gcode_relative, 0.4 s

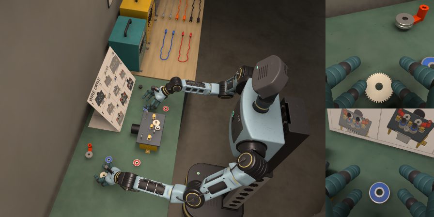R 578 -226 68, 72 26 -65, 34 -94 0, 49, tips 19 -33 131, 19 33 131, -19 33 131, -19 -33 131. L 720 238 28, 75 -26 -61, -34 -94 -1, 49, tips 19 33 131, 19 -32 131, -19 -25 132, -19 24 132. Base. Camera 408 704 1349, 4 -58 -82, -99 -16 6

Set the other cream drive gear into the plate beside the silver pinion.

T2 G91 G1 X-19.5 Y-23.6 Z29.0 A0.0 B0.1 C-6.4 S48.8
